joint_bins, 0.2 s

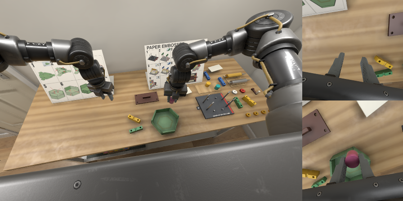R joints 93 25 -113 114 -69 -6 7, 452 -177 127, 1 0 -100, -18 -98 -1, 30. L joints 97 24 -114 103 -68 1 149, 507 187 145, 0 0 -100, -31 -95 0, 40. Torso joints 864. Base. Camera 118 -9 686, 53 -7 -85, -14 -99 0

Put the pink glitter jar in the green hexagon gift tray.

117 113 128 139 126 113 153 58 128 128 128 128 128 128 128 92 128 128 128 128
